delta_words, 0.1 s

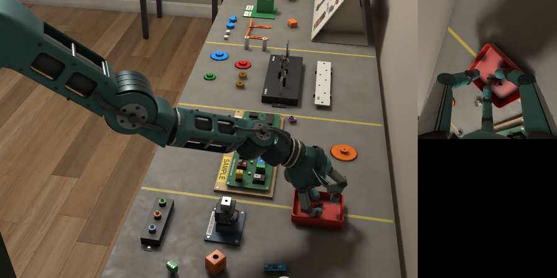R 245 807 837, 41 91 9, -91 41 7, 34, tips 0 -25 152, 22 13 152, -22 13 153. Base. Camera 839, 0 61 80, 100 0 0

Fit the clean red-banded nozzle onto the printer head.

R up 7 open 1t500500500i500500499m500500500 B500500500
